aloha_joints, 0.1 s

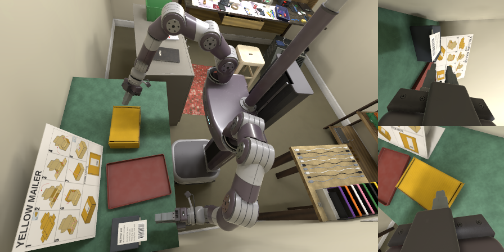R joints 4 50 12 98 -80 -29 43, 551 -114 146, 40 45 -80, 64 -76 -10, 0. L joints 68 64 37 84 -69 -81 73, 392 458 111, 98 -4 -19, 18 -21 96, 26. Torso joints 781. Base. Camera 439 466 946, -24 -46 -85, -97 12 21
[1.186, 1.123, 0.647, 1.473, -1.210, -1.416, 1.273, 0.28, 0.065, 0.872, 0.218, 1.712, -1.395, -0.503, 0.748, 0.00, 0.781, 0.000, 0.000, 0.000]

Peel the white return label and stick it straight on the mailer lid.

[1.259, 1.175, 0.591, 1.435, -1.254, -1.422, 1.502, 0.28, 0.066, 0.875, 0.217, 1.710, -1.397, -0.503, 0.749, 0.00, 0.781, 0.000, 0.000, 0.001]
